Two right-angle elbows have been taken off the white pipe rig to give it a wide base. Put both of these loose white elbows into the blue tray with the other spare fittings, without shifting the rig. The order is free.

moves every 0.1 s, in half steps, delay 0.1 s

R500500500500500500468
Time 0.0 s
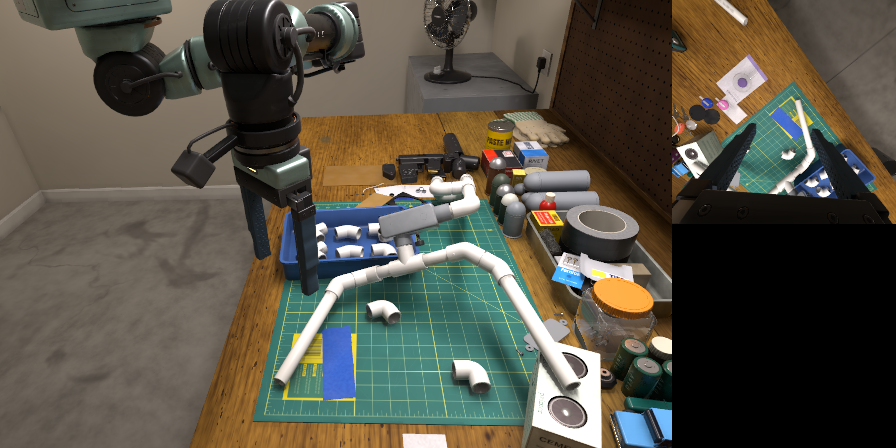C533 R483579346500600500434500575080e500529418

R508510510500496500500
R520526521501488498500
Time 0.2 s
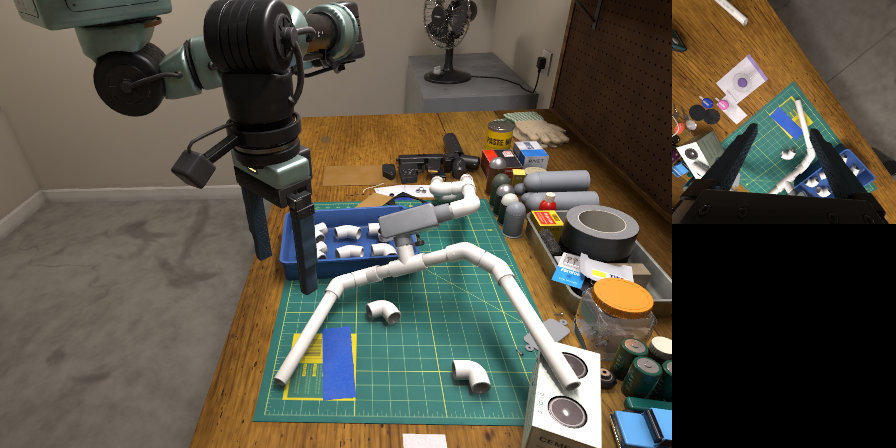C533 R483580347500600500433500574062e500529419

R533542534499474497500
R543554545498464496500
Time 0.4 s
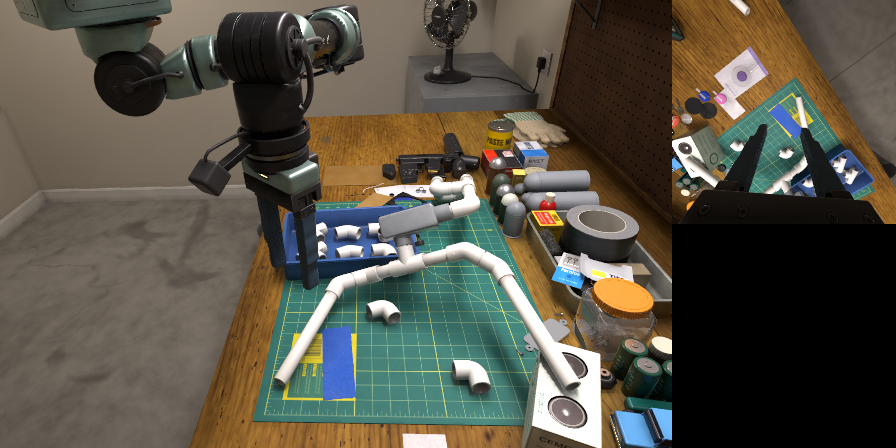C533 R487585350501600500426501567048e500531424

R546558551499456495500
R545556549499452495500
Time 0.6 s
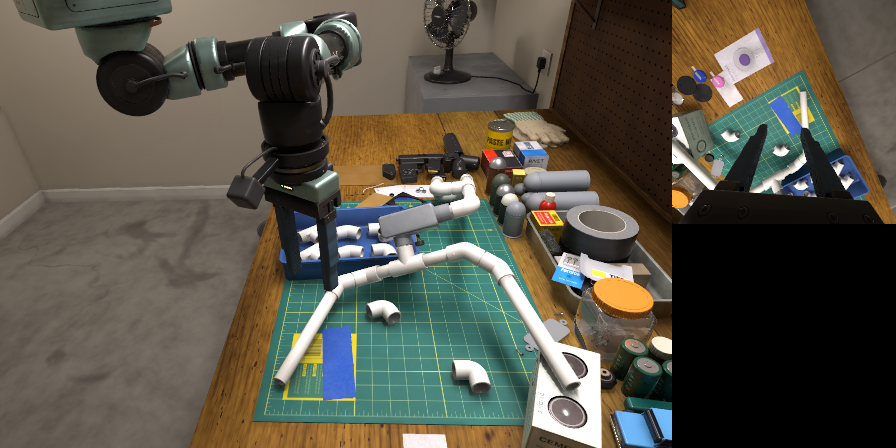C533 R492591356503600500416503554048e499534431

R543554545499452495500
R541552544499452495500
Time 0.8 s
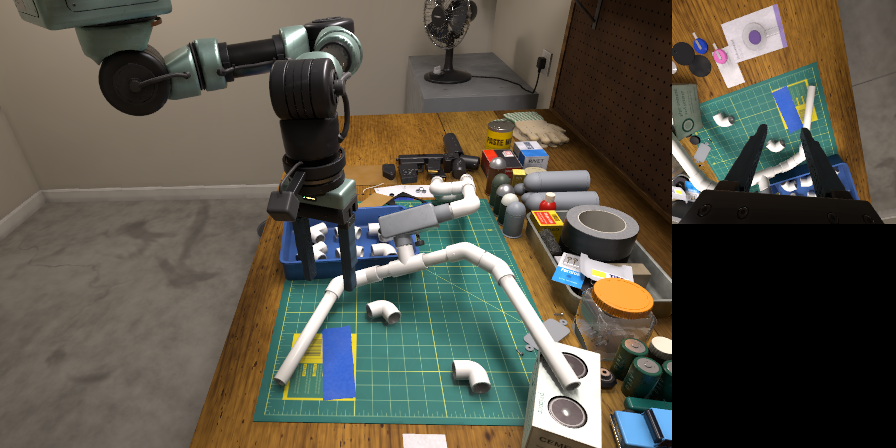C533 R498599362505600500406505533048e497537436

R539550543499452495500
R539550543499450495500
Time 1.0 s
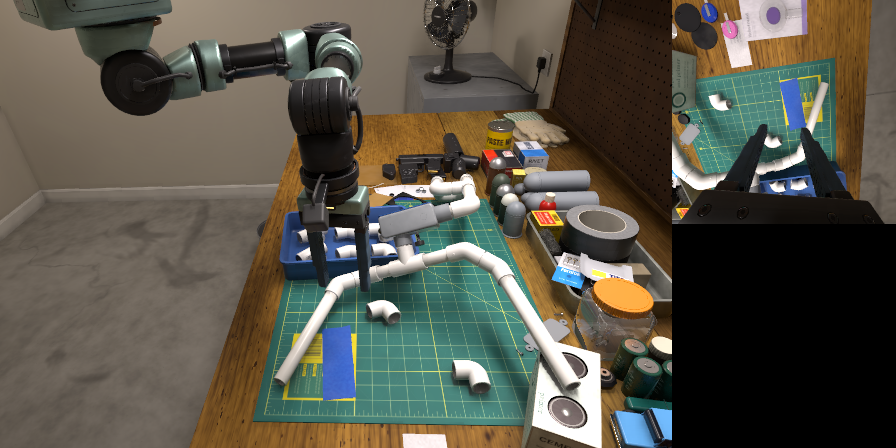C533 R501603366507600501402506519048e496539441

R541554544499450495500e484532537
R543556545499452495500e484536530
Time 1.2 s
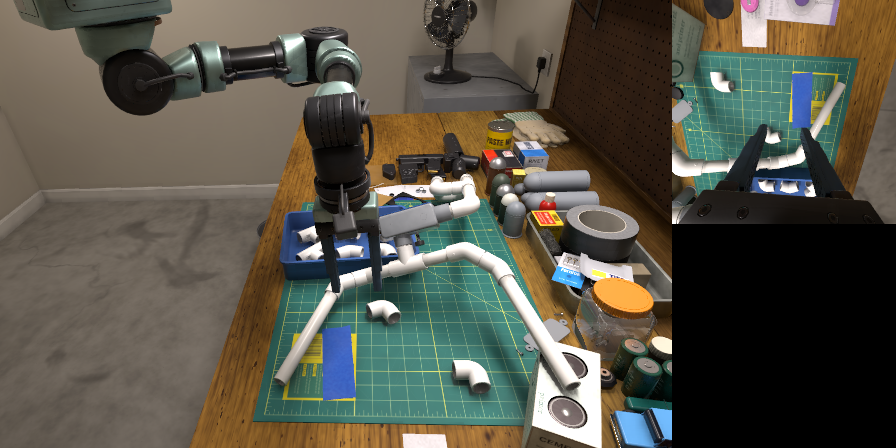C533 R506609371508600501400508500048e494543445

R544558548499454495500
R544562548499456495500
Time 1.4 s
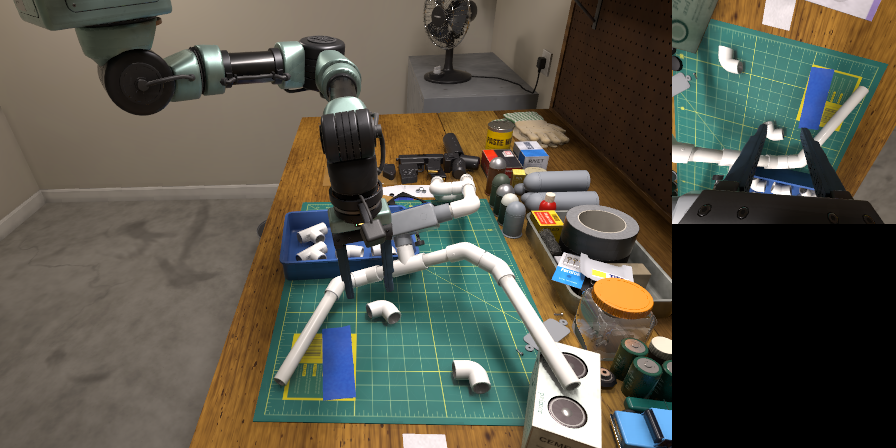C533 R511616376510599503402510482048e492546449

R539558540499466497500
R529550529501480498500
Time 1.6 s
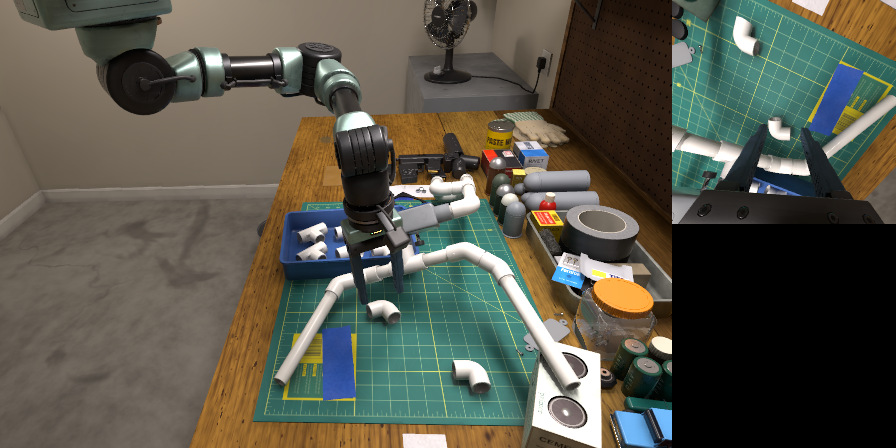C533 R515622381510599504406511468048e490550451

R516532517501490498500
R505512508
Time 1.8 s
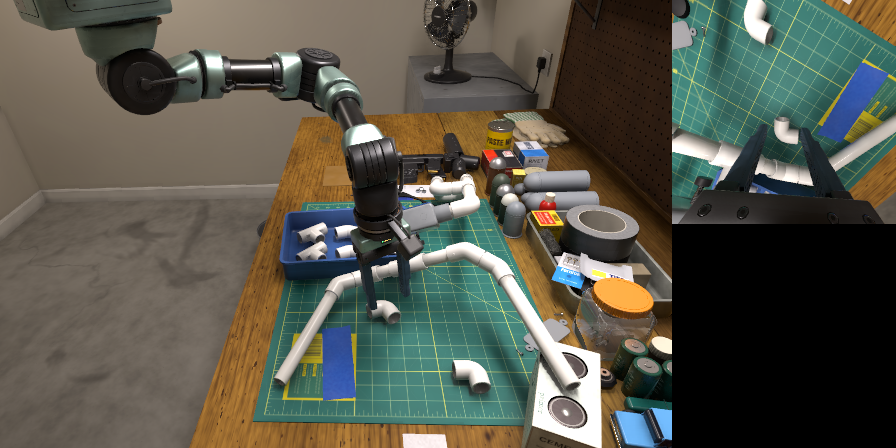C533 R517627383511599505407512464048e490551451

hold
hold
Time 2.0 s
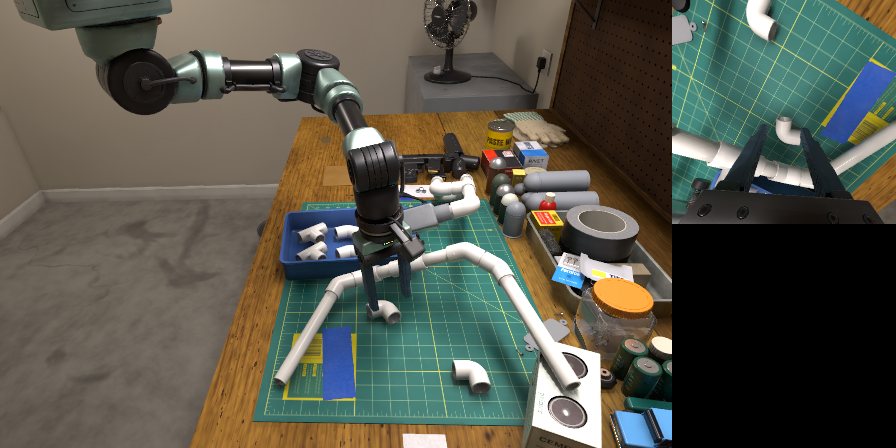C533 R517627383511599505408512464048e490551452

R501502498
R503514499498500499500
R503528499498498499500
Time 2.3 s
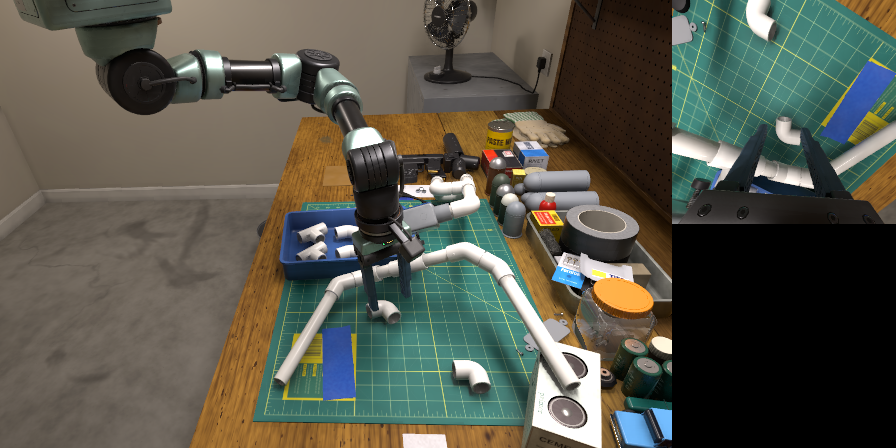C533 R518627383511599504408512464048e489552452

R504534500
R504534500
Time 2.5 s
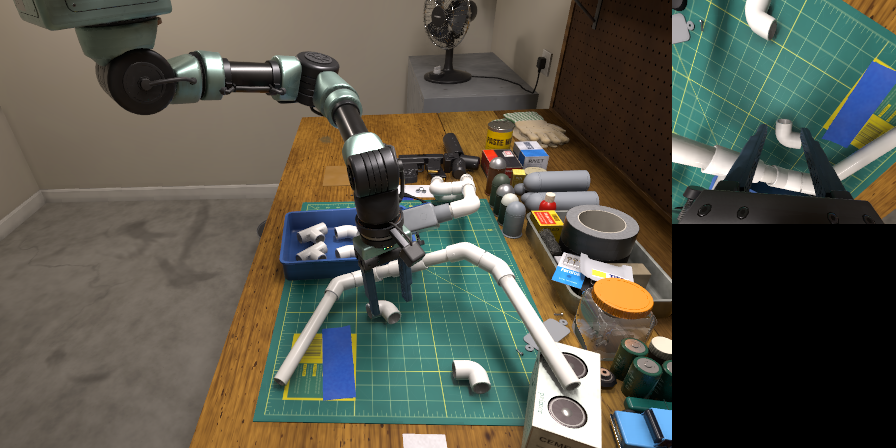C533 R518632383511599504408512463048e489554451

R504530500
R502522501
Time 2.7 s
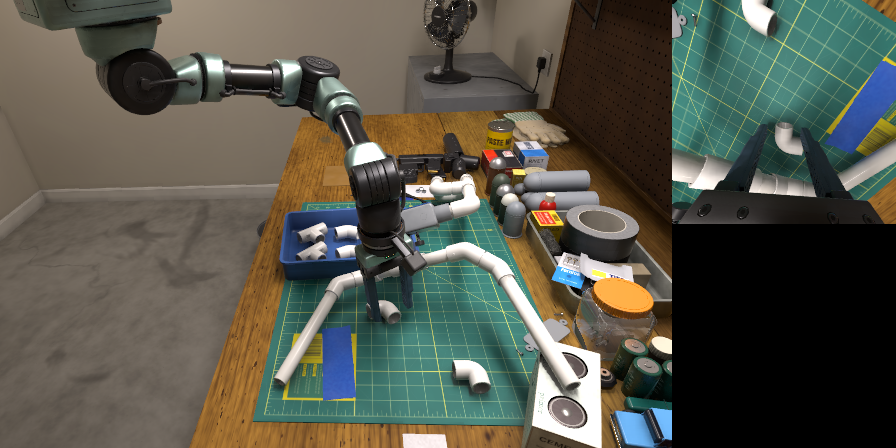C533 R519635383511599504408512463048e489556451

R502510501
R500504500
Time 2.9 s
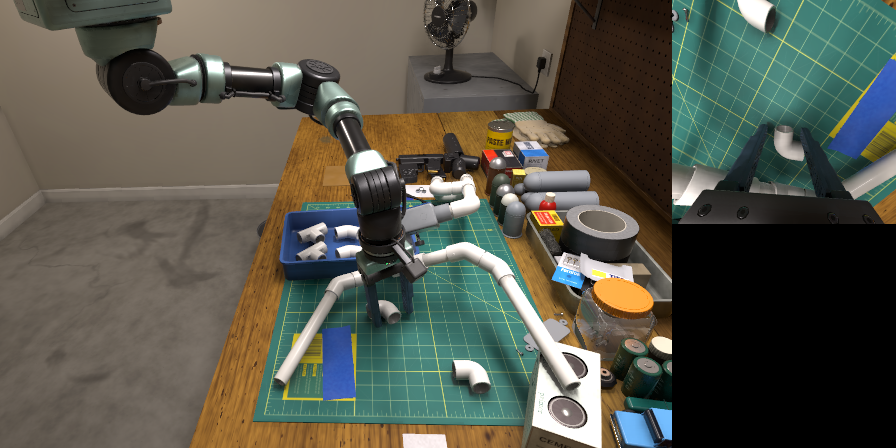C533 R519637383511599504408512463048e489556451

hold
hold
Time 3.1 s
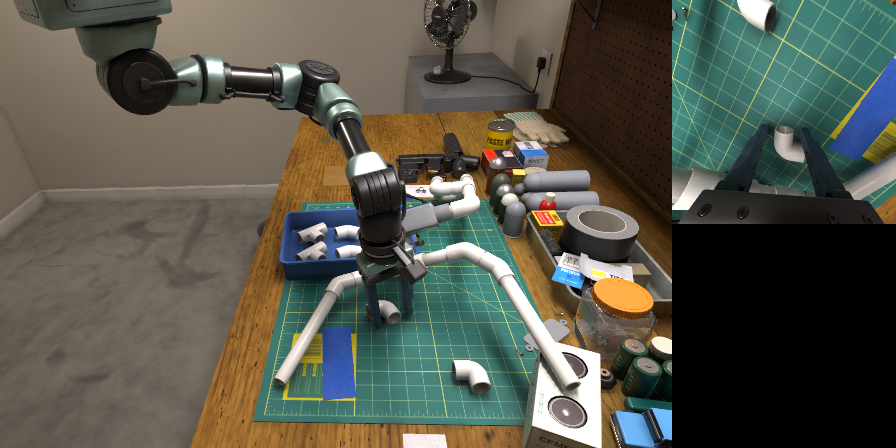C533 R519637383511599504408512463048e489556450

R500500500500500500460
R500498500500500500460
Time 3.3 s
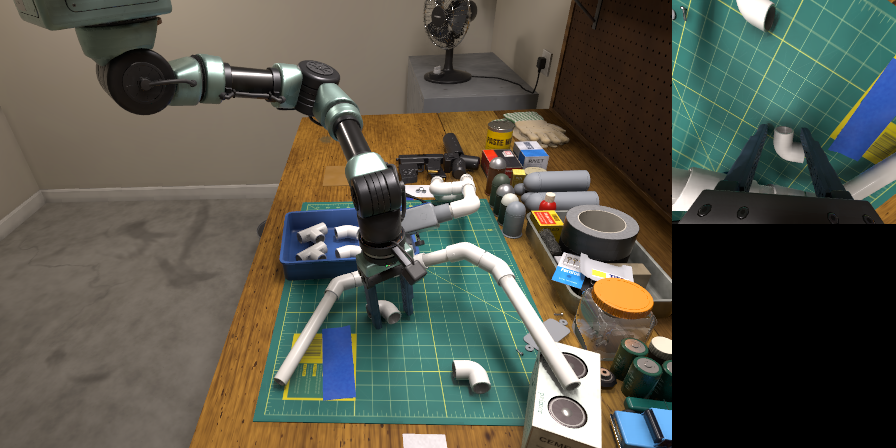C533 R519637383511599504408512463048e489556450

R500498500500500500460
R500500500500500500470
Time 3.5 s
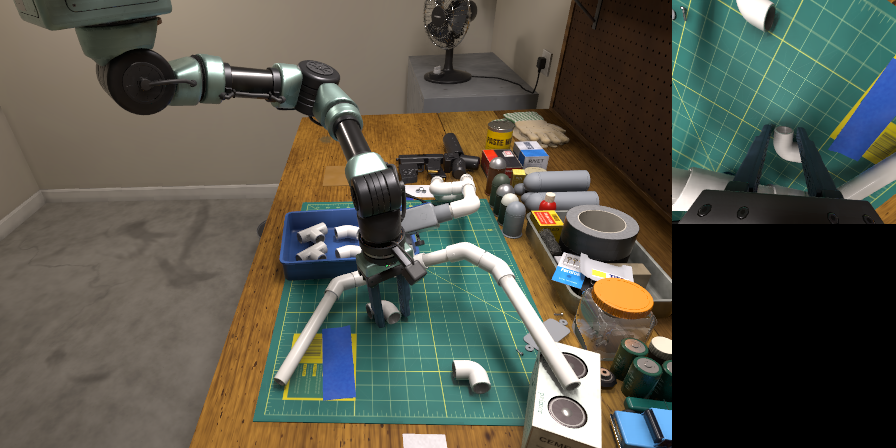C533 R519637383511599504408512463027e489556451

R500498500
R497478498
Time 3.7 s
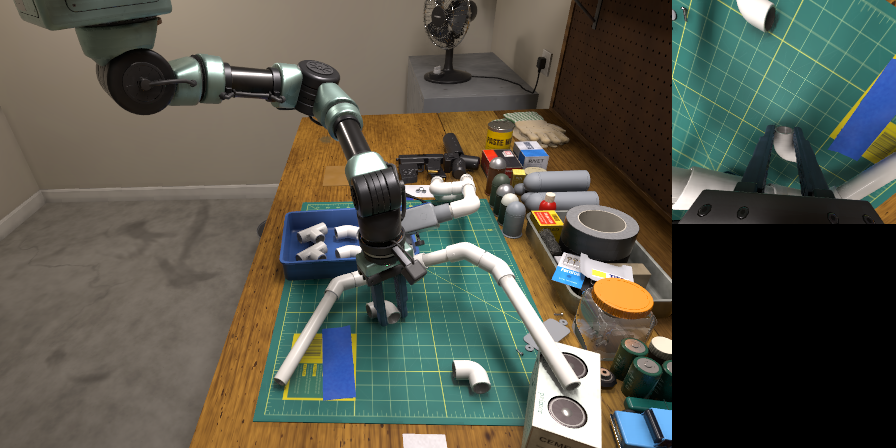C533 R519637383511599504408512463026e489556451

R491456495
R484434488
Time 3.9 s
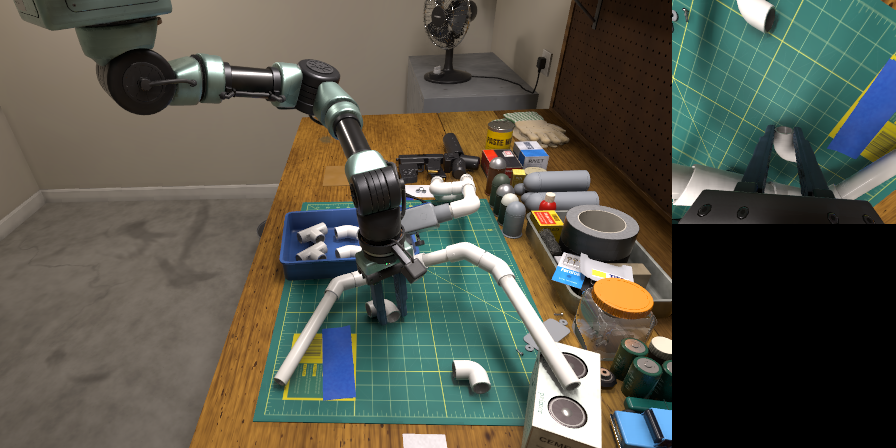C533 R518633383511599504408512463026e489554451

R473422486
R459420498
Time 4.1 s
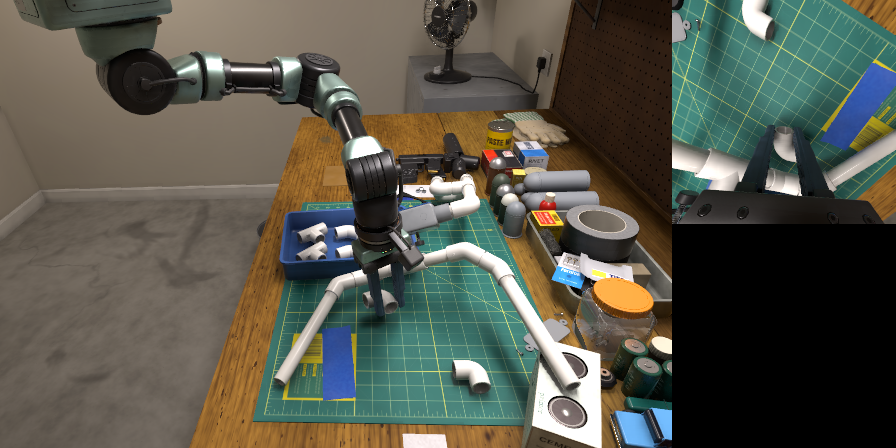C533 R516625381512599504408512463026e490550451

R447428517e488472528
R442448542
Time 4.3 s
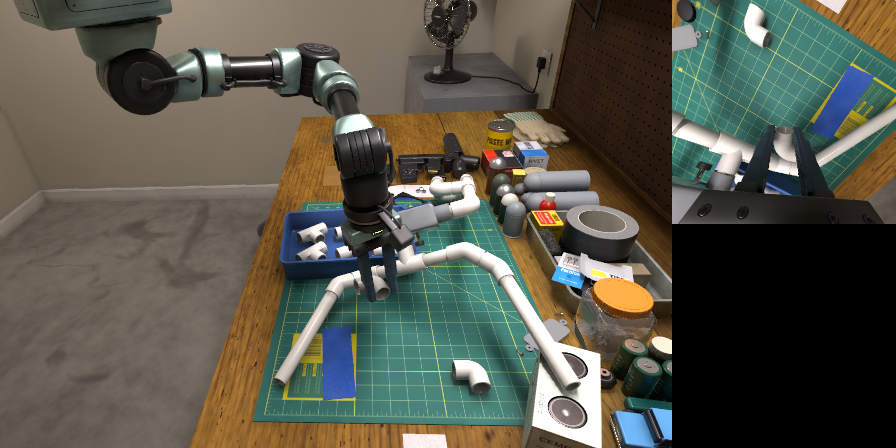C533 R511617382512599504408513463026e489546454

R442470565501502503500
R450488582
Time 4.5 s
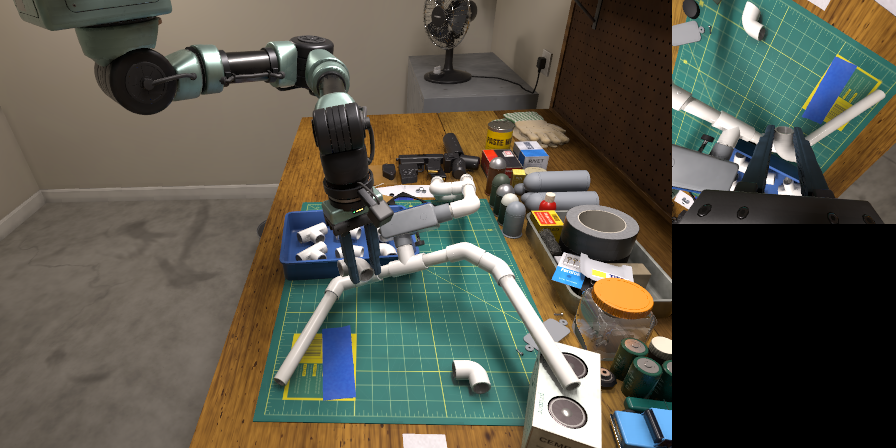C533 R503611390512599504408512464026e484544462

R461504591
R475516595
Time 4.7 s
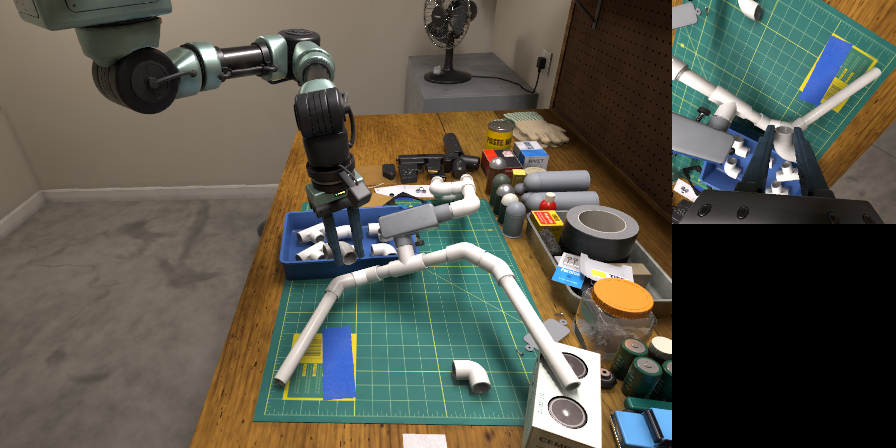C533 R499611397512599504407512464026e475543471

R487522595
R494530595502502501500
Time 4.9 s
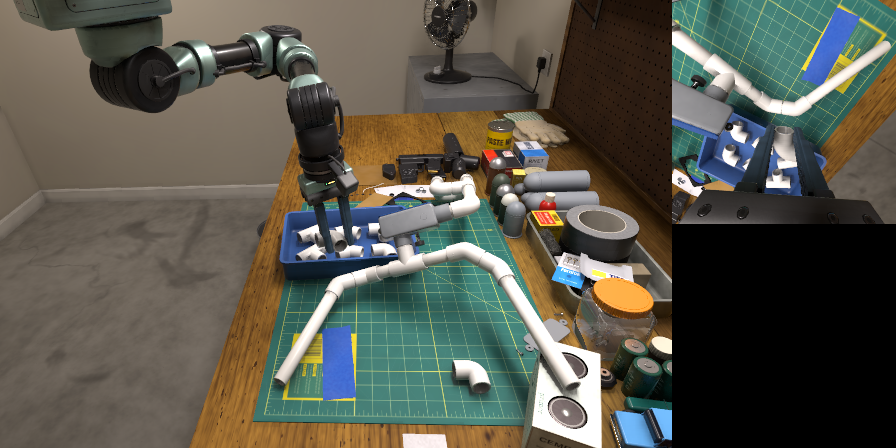C533 R497613408511599504407512464026e465543479

R499534593
R505538588
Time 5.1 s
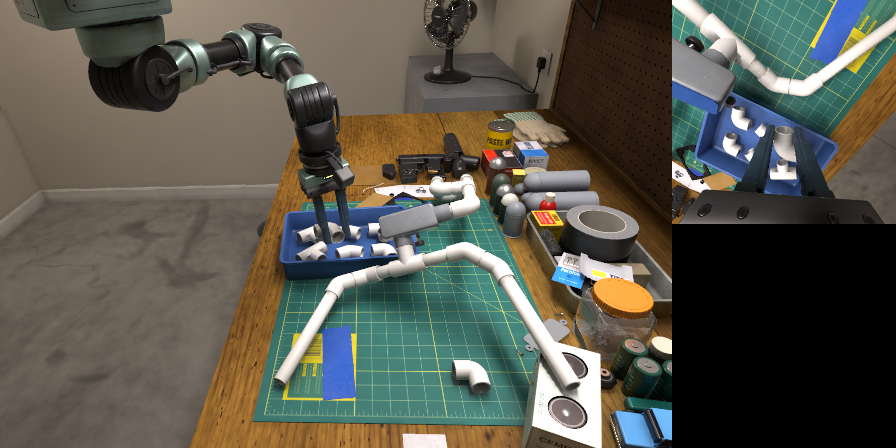C533 R496616418511599504407511465026e455543484

R507542577
R506542555
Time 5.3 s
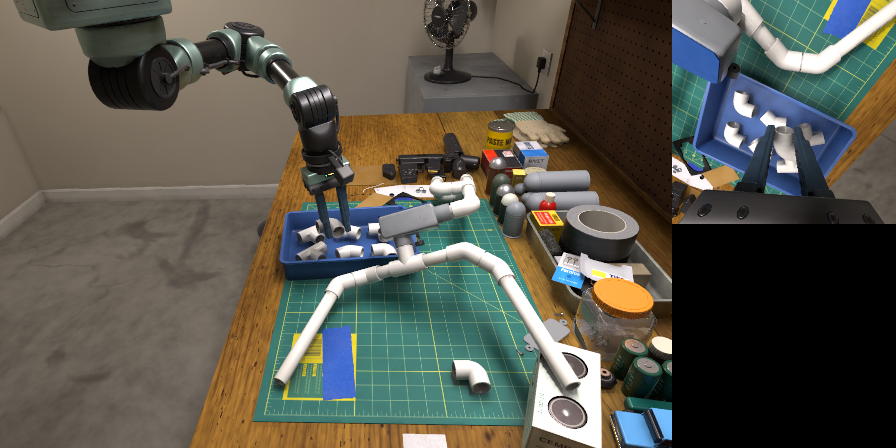C533 R497621428511599504407511465026e447543487

R504536535
R503520518
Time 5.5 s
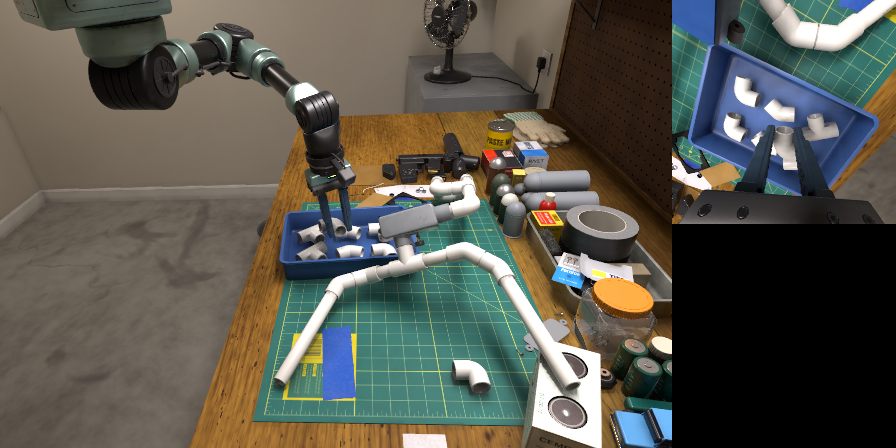C533 R498626433511599504407511465026e445545488

hold
R500500500
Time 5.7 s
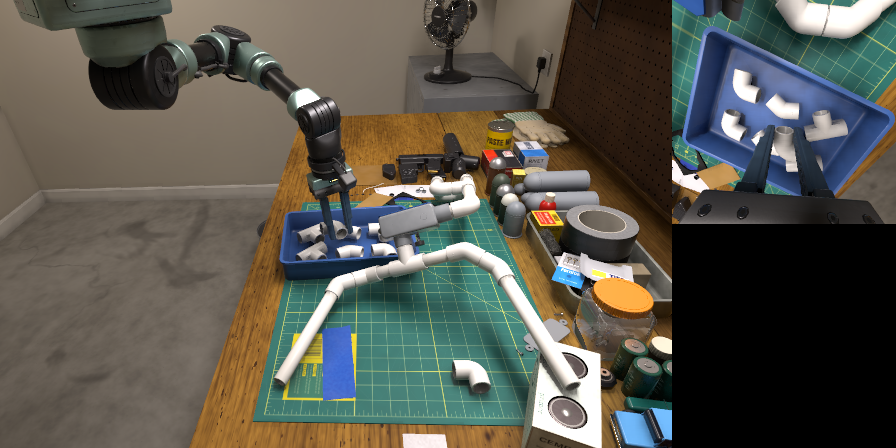C533 R498627434511599504407511465026e444545488

hold
hold
R500504500501496498500
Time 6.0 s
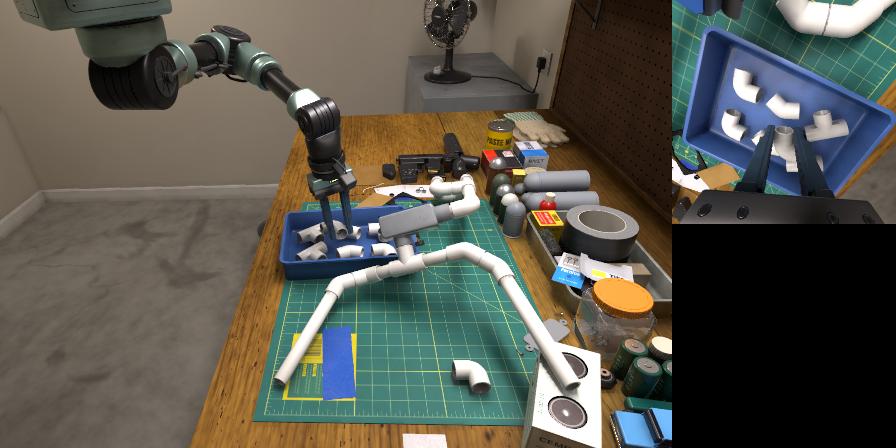C533 R498627434511599504407512465026e444545488

R501510498499492497500
R501512498498494499500
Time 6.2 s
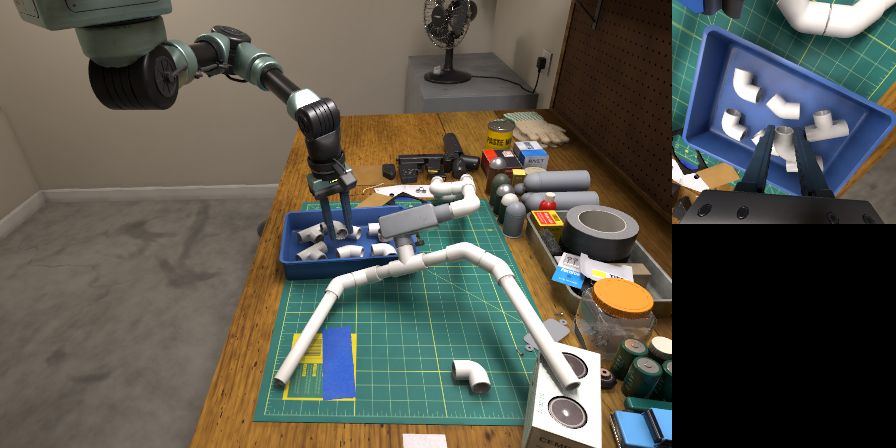C533 R498628434512599504408512462026e444546488

R500510500
R500510500e499514497
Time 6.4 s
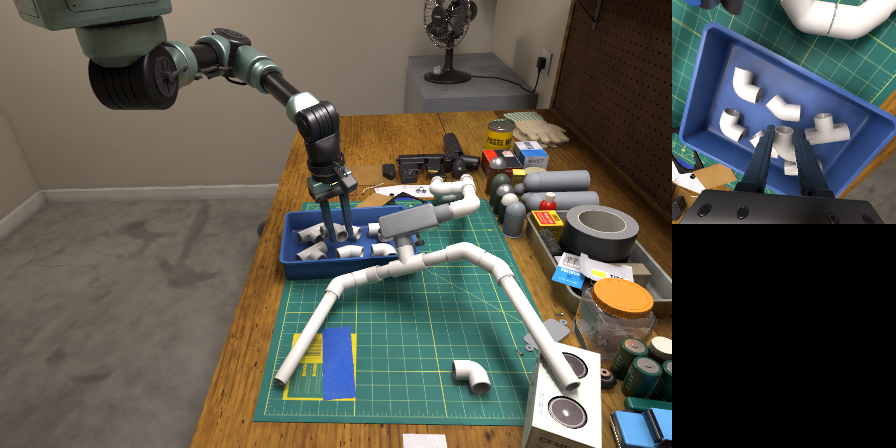C533 R498629434512599504409512461026e444547487

R500512500
R500512500
